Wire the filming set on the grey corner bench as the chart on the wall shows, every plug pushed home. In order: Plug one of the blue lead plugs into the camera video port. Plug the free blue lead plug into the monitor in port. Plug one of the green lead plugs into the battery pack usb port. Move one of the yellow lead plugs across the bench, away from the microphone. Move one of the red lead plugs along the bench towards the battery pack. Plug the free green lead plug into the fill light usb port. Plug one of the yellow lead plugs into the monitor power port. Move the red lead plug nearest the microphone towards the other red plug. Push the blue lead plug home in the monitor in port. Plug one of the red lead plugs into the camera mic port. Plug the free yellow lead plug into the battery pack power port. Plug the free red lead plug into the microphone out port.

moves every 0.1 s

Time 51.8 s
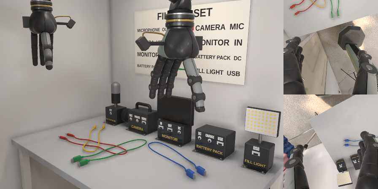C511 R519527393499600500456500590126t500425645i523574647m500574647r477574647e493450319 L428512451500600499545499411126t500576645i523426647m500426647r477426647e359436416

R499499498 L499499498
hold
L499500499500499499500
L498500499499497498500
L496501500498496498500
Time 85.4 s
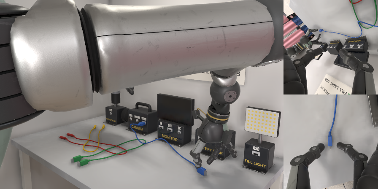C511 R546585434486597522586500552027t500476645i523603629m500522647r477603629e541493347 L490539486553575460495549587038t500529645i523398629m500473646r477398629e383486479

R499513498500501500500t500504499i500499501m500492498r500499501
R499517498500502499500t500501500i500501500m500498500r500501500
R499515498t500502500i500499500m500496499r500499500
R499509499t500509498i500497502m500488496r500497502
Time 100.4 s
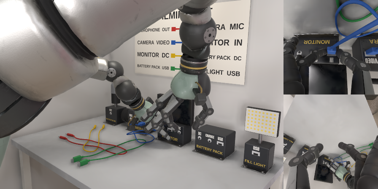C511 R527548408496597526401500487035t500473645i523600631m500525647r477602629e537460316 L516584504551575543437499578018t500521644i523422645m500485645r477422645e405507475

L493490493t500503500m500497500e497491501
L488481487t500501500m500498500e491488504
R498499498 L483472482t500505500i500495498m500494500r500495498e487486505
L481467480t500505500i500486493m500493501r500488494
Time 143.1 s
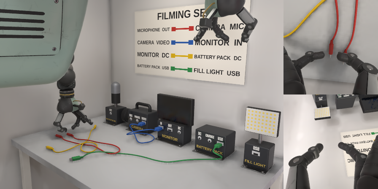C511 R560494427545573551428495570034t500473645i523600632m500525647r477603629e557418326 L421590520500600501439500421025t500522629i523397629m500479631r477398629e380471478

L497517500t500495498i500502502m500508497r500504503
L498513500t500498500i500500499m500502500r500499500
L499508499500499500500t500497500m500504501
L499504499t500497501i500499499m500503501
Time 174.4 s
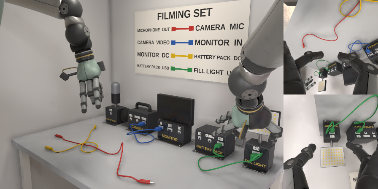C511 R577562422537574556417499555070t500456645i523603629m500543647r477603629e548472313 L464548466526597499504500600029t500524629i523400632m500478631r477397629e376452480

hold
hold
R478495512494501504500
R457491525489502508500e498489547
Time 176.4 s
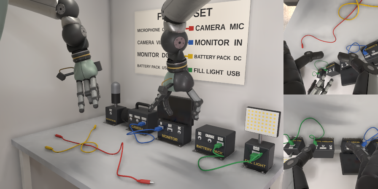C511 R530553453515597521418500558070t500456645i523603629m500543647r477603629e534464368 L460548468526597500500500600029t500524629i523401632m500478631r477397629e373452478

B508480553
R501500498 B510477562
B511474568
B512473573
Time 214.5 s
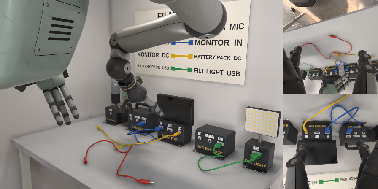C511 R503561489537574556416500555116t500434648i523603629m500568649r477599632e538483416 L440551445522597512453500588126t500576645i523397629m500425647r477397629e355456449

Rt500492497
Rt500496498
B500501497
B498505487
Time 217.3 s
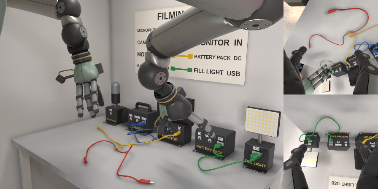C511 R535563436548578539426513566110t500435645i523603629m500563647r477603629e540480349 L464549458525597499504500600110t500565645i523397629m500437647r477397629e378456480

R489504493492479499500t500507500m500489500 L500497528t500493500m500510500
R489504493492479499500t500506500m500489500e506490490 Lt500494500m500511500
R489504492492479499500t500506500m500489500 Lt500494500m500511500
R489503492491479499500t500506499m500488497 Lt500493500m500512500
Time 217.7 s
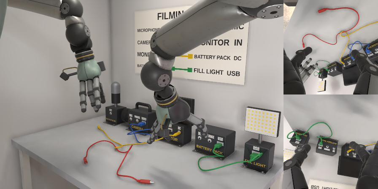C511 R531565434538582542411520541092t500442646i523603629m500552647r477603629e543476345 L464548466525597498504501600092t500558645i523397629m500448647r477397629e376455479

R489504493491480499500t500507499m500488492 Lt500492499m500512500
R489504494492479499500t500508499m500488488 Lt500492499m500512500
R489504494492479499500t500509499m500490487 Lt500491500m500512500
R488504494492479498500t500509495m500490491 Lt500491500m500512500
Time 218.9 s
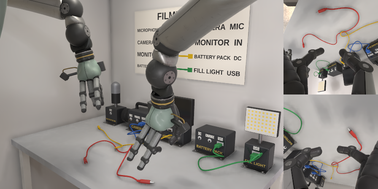C511 R515572426506596527423522440030t500473629i523603629m500521630r477603629e542468348 L464548466525597499504500600033t500529645i523397629m500478646r477397629e376455479

R488504494491479499500m500496499r500499501 Lt500498500i500501500m500500501r500500501
R488504495492480499500t500501500m500500501r500499500 Lt500496500m500497501
R488504494492480499500t500502500m500501500r500500499 Lt500497501m500494502
R489504494491479498500r500501499e488494522
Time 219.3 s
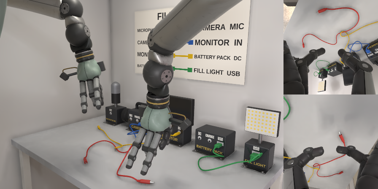C511 R510574424501599517443514419025t500476629i523603629m500519631r477601630e539467355 L464548466525597499504500600029t500526644i523401632m500480646r477398629e376455479

R488505494491479498500m500501500e486494523 Li500498498
R488506494492480499500e487496522
R490511495493483499500e487503520 Li500495496
R493518496494487499500
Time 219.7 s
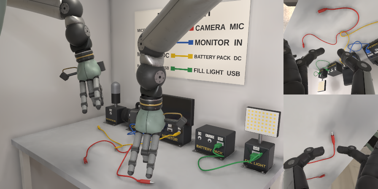C511 R505578422500600503473503404025t500477629i523603629m500521631r477603629e534465364 L464548466525597499504500600029t500524645i523402634m500478647r477398629e376455479

R496527497497492500500
R498533498499496500500
R499523498
R500506498
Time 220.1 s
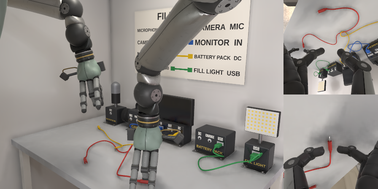C511 R503589421500600500481500402025t500477629i523603629m500521631r477603629e530472367 L464548466525597499504500600029t500524645i523398630m500478647r477398629e376455479

R500499499
hold
hold
hold
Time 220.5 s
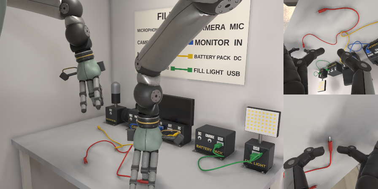C511 R503589421500600500481500402025t500477629i523603629m500521631r477603629e531472367 L464548466525597499504500600029t500524645i523398630m500478647r477398629e376455479

R501499499 L501499499
R502500498 L502499498
hold
hold
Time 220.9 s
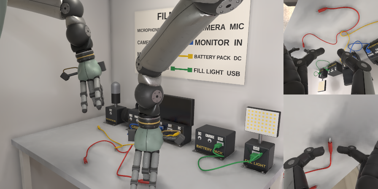C511 R504590421500600500481500402025t500477629i523603629m500521631r477603629e531473367 L465548466525597499504500600029t500524645i523398630m500478647r477398629e377455479

hold
R498508500500501500500t500503500m500497500
R497516501500502500500t500502499m500497499r500499501
R498517500t500505498i500497502m500492497r500495504
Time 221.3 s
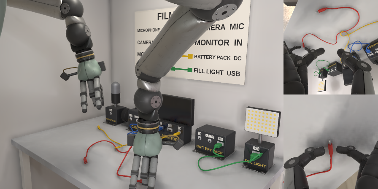C511 R503594421500600500479500402021t500479629i523603629m500518630r477603629e530475368 L465548466525597499504500600029t500524645i523398630m500478647r477398629e377455479

R499512500t500502500i500500499m500498500r500500501
R499507499t500503501i500501499m500496501
Rt500503501m500497502
R500501498t500503501m500496501
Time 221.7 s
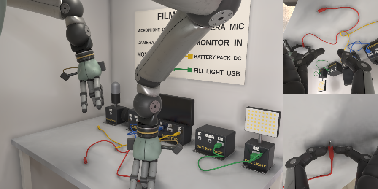C511 R503596422500600500479500402013t500482629i523603629m500513630r477602629e529478369 L465548466525597499504500600029t500524645i523398630m500478647r477398629e377455479

Rt500504500m500496500
Rt500504500m500495500
Rt500504500
Rt500499500m500499500
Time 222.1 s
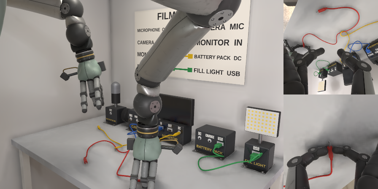C511 R503596422500600500479500402007t500486629i523603629m500510630r477602629e529478369 L465548466525597499504500600029t500524645i523398630m500478647r477398629e377455479

Rt500503498i500496503m500494497r500497503
Rt500506496i500494505m500488493r500495505
Rt500508495i500494505m500486491r500494505
Ri500494505m500488492r500494505
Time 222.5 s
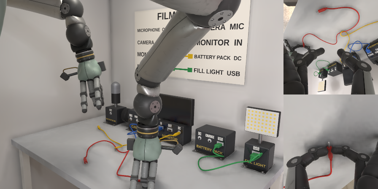C511 R503597421500600499479499402004t500486628i523600631m500508629r477601631e528478369 L465548466525597499504500600029t500524645i523398630m500478647r477398629e377455479

Rt500510495i500494505m500487492r500494505 L500499498501501500500
Ri500494505m500487493r500494505 L504499494504503499500
Rt500509496i500494505 L509498489507505498500
Rm500486492r500494505 L517497481514510496500
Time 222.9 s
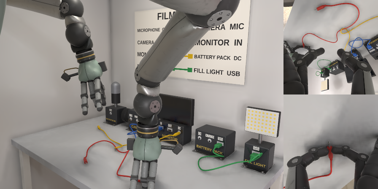C511 R503597421500600499479499402004t500487628i523599632m500508629r477600632e528478369 L466548464527596503508495600029t500524645i523398630m500478647r477398629e379455479

R501499499 L525496474522515494500
R501491500i500494505r500493506 L529496471525517494500
R502481501i500494505r500492506 L529496470525517494500e553494489
R504471505500500502500i500494505r500492505 L529496470525517494500e557494484
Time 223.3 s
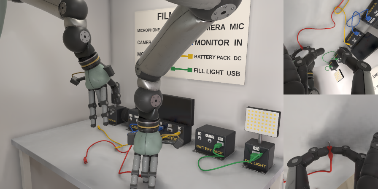C511 R504591422500600499479499402004t500487628i523594637m500508630r477592638e529475368 L480546451541586530531456584029t500524645i523398630m500478647r477398629e398453476

R506466510498500505500i500494504r500495504 L528495471525517494500e558498479
R510460517497500507500r500494504 L527496471525517494500e560501473
R513457521496500509500i500497502r500494503 L527497472525517494500e559501467
R514457524496500510500i500496502r500497502 L527498475523516494500e558497460
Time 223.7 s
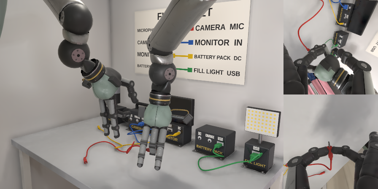C511 R508574430488599495479492402004t500487628i523589640m500508630r477585642e529466369 L493545439558568545544427553029t500524645i523398630m500478647r477398629e424452464

R515457524496500510500 L527501480521514494500e550498459
R515456524495500510500r500498501 L527508492515510496500e526508478
R513459523495500509500i500496502r500499500 L524513504507505498500e505512499
R505474516 L513509508e496506506
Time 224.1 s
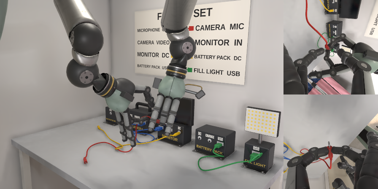C511 R515557440474596489481484403004t500487628i523584643m500508630r477583643e521459378 L505549437567555549545417532029t500524645i523398630m500478647r477398629e437454454

R500489506499500502500i500496502r500499500
Ri500497502r500497501 L498499499500500500500
hold
Ri500498501r500496502
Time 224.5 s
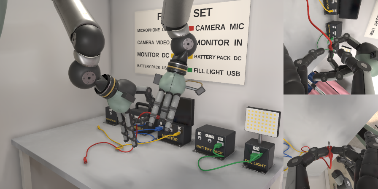C511 R515556441473596488481483403004t500487628i523581644m500508630r477581644e519458379 L505549438568555549545417532029t500524645i523398630m500478647r477398629e437455454

Ri500500499r500497502
hold
R497500500i500499500 L497500500
R497500499
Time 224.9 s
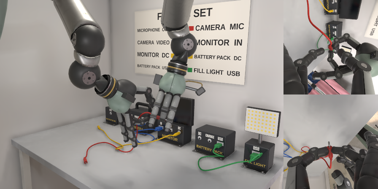C511 R515556441473596488481483403004t500487628i523580644m500508630r477578645e519458379 L505549438567556549545417532029t500524645i523398630m500478647r477398629e436455455

L498499499
Ri500498501r500501499
hold
hold
Rr500499500
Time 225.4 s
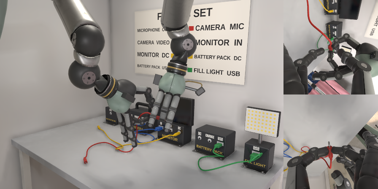C511 R514556441473596488481483403004t500487628i523578645m500508630r477579645e519458379 L505549438567556549545417532029t500524645i523398630m500478647r477398629e436454455

L502501499500500499500t500499500m500501500
L509507501500499498500t500496499i500500499m500506498r500501501
L513510502500498498500t500499500i500499499m500501500r500499500
L512509504
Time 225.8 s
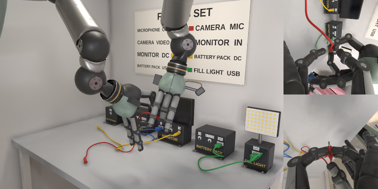C511 R514556441473596488481483403004t500487628i523578645m500508630r477577645e519458379 L508552439568554550543416533024t500522645i523400632m500481646r477398629e438457454

L508506504t500496499i500498498m500505499r500502501
Lt500499500i500497498m500500501r500501500
Lt500498500m500502500
Lt500494499i500500499m500508498r500498499
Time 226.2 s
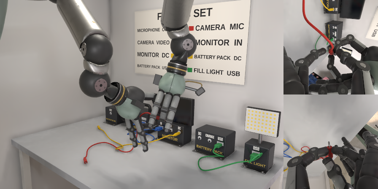C511 R514556441473596488481483403004t500487628i523578645m500508630r477577645e519458379 L511554440568554550543416533021t500521644i523399630m500482646r477402633e438457453

Lt500498500i500499499m500502500r500496496
Lt500496501m500504501r500496496
Lt500497501i500498499m500502502
Lt500496501m500504501
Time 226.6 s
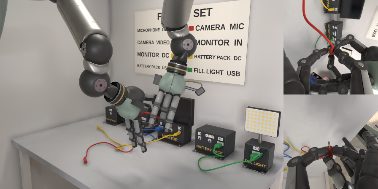C511 R515556441473596488481483403004t500487628i523578645m500508630r477577645e519458379 L511554440568554550543416533012t500517645i523397629m500487647r477398629e438456453

Lt500495500m500506500
Lt500495500m500506500
Lt500499500m500503499
Lt500495498i500501501m500509496r500501502
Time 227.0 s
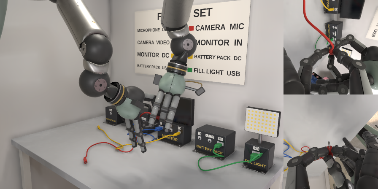C511 R515556441473596488481483403004t500487628i523578645m500508630r477577645e519458379 L511554440568554550543416533008t500515646i523397629m500489648r477398629e438456453

Lt500491495i500504504m500515492r500504504
Lt500488494i500507506m500519490r500506505
Li500507506m500518491r500508506
Lt500488495i500506505r500508506
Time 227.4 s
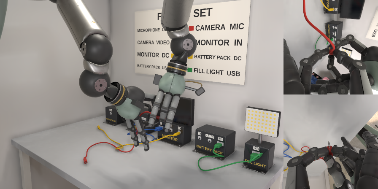C511 R514556441473596488481483403004t500487628i523578645m500508630r477577645e519458379 L511554440568554550543416533005t500514645i523404635m500490646r477407637e438456453

Li500507505r500505503
Li500506504r500502501
hold
Li500505503
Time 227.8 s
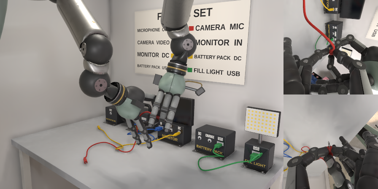C511 R514556441473596488481483403004t500487628i523578645m500508630r477577645e519458379 L511554440568554550543416533005t500513645i523410639m500490647r477415643e438456453

Li500506503
hold
Li500505503r500496497
L499499497i500505503
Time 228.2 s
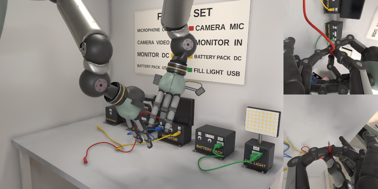C511 R514556441473596488481483403004t500487628i523578645m500508630r477577645e519458379 L511554440568554550543416533005t500514645i523417643m500490647r477416643e438456453

hold
hold
hold
Rt500505498m500491495
Rt500501499m500498499
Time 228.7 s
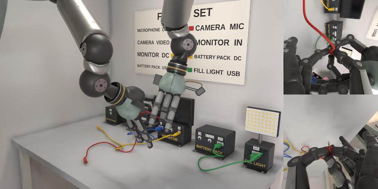C511 R515556441473596488481483403004t500487628i523578645m500508630r477577645e519458379 L511554440568554550543416533005t500514645i523420645m500490647r477417643e438457453

Rt500499500m500500499
Rm500500499
Rt500499500m500500499
Rt500499500
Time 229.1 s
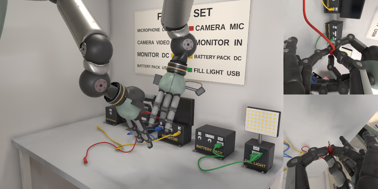C511 R515556441473596488481483403008t500485628i523578645m500511630r477577645e519458379 L511554440568554550543416533005t500513645i523420645m500490646r477417643e438457453

Rt500495500m500503500
Rt500491500i500511494m500509500r500511494
Rt500493500i500516491m500510500r500517491
Rt500497500i500519489r500517490
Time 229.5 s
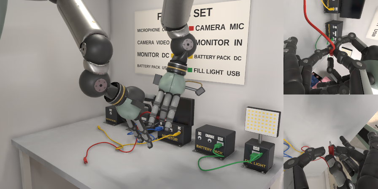C511 R514556441473596488481483403021t500479628i523586641m500518630r477586641e519458379 L511554440568554550543416533005t500513645i523420645m500490646r477417643e438457453

Ri500515490m500502500r500513491
Rt500500501i500510493r500510492
Ri500505495
hold
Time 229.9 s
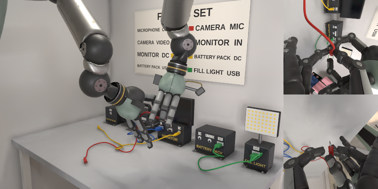C511 R514556441473596488481483403024t500478629i523600632m500520630r477601630e519458379 L511554440568554550543416533005t500513645i523420645m500491646r477417643e438457453

R500495499i500503497r500502498
R502486500i500502498
R505478499500502499500 L496500505497497498500
R507476495501506499500 L487506519488492494500
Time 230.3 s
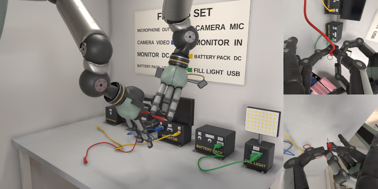C511 R516550441474596489479483404023t500478629i523598633m500520630r477602629e519455379 L510554442567555550540416538005t500513645i523420645m500491646r477417643e437457454

R507482488502512499500 L480511532481488491500e457499535
R507490479502521499500i500505495 L476513540477486490500e440508545
R507497473503527498500 L475514543475485489500e432515543
R507500470504530497500 L475513542474485488500e428521536
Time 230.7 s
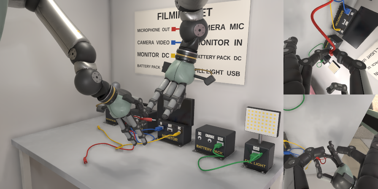C511 R520546432475597501448488415023t500478629i523598633m500520630r477602629e534454362 L500561460565561545515431571005t500513645i523420645m500491646r477417643e414460471

R507501469504530498500e531509448 L477512540475485488500e428529526
R508502467504531498500i500505496 L476514542475485488500e426536518
R507501469504531498500 L476513545476485488500e432533509
R506503470503531498500i500503498 L475515544476485489500
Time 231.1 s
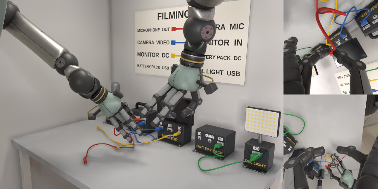C511 R524547421482597515418494443023t500478629i523600632m500520630r477602629e546458338 L491566477566565538490457590005t500513645i523420645m500491646r477417643e384474479

R508502471503531498500i500503497 L476514544476485489500
R508503470504530498500 L477514544476485488500
R506502474503526498500 L477514544476485488500
R502500485502514499500 L476514544475485489500
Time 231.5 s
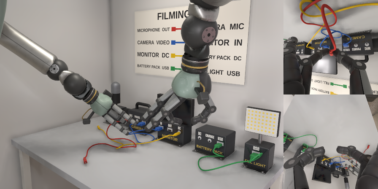C511 R527548409495597525401500483023t500478629i523602629m500520630r477602629e549461322 L481573496569566530464495593005t500513645i523420645m500491646r477417643e368479478

R500500496 L477514543476485490500e488509497
L479515542478486490500e494510497
R500500500499500500500 L484515538481488491500e500514497
L491515534485490493500e509516498
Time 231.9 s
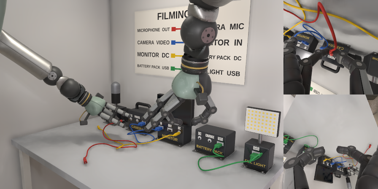C511 R527548408496597525401500487023t500478629i523603629m500520630r477602629e549461320 L472581517573564523446534577005t500513645i523420645m500491646r477417643e364484477

L501514527491494495500
L509514521496497498500
L511512515
L507506506
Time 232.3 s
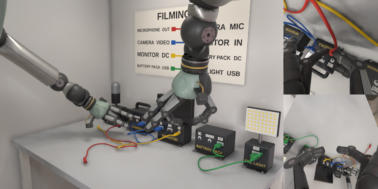C511 R528548408496597525401500487023t500478629i523603629m500520630r477602629e549462321 L475587525574564521444541572005t500513645i523420645m500491646r477417643e372490476

L502501501
hold
hold
hold
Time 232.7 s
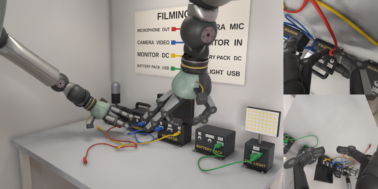C511 R527548408496597525401500487023t500478629i523603629m500520630r477602629e549462321 L475587525574564522444540572005t500513645i523420645m500491646r477417643e372491476

hold
L501499499
R500499499
L500498499
R500499499
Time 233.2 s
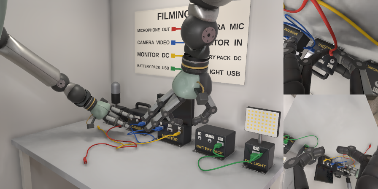C511 R528548408496597525401500487023t500478629i523603629m500520630r477602629e549462321 L476587525574564522444540572005t500513645i523420645m500491646r477417643e373491476

hold
Lt500487495i500499499m500519491
L501496503t500479489i500498499m500530482r500493496
L503492507500499500500t500474486i500499499m500537476r500494496
L505491509i500501500m500537475
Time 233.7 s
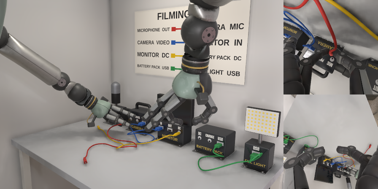C511 R528548408496597525401500487023t500478629i523603629m500520630r477602629e549462321 L476585527574564522444540572004t500512644i523419644m500491646r477414642e374490476

L505494508t500479489m500532480r500497498
L505496506t500485493i500504502m500524487r500498499
L504498505t500489495i500504502m500519491
L504498503i500503501
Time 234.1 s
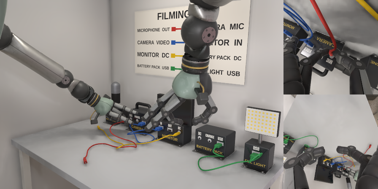C511 R528548408496597525401500487023t500478629i523603629m500520630r477602629e549462321 L478584530574564522443540572004t500512644i523422645m500490646r477414642e377490476

L503498504i500501500
L504498504
L505499504t500487495i500499499m500521490r500499499
L506498504t500484493m500525487
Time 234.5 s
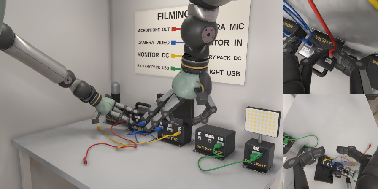C511 R527548408496597525401500487023t500478629i523603629m500520630r477602629e549462321 L480584532574564522443540572005t500513644i523423645m500490646r477413641e379491476

L507497506t500482491i500499500m500528484
L507498505t500479490m500532481
L507497506t500477488m500535478
L508497507t500475486m500538474
